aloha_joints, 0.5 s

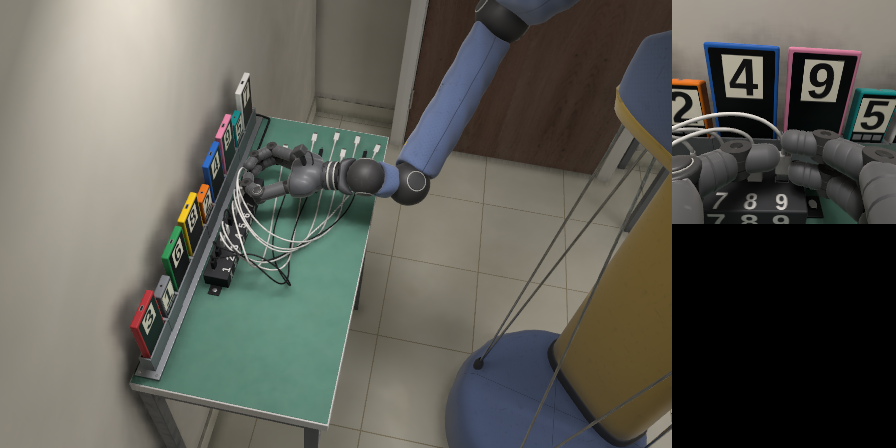R joints -7 41 -37 99 66 -33 122, 653 -570 871, 77 -60 -23, -61 -79 0, 3, tips 0 -15 159, 15 7 160, -15 15 161. Torso joints 928. Base. Camera 896 324 1889, -28 -54 -79, -91 41 4
[-0.128, 0.722, -0.639, 1.730, 1.158, -0.579, 2.134, 0.02, 0.000, -0.015, 0.159, 0.015, 0.007, 0.160, -0.015, 0.015, 0.161, 0.928, 0.000, 0.000, 0.000]

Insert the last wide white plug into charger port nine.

[-0.129, 0.724, -0.638, 1.728, 1.149, -0.584, 2.138, 0.00, 0.000, -0.009, 0.155, 0.015, 0.004, 0.158, -0.015, 0.008, 0.158, 0.928, 0.000, 0.000, 0.000]
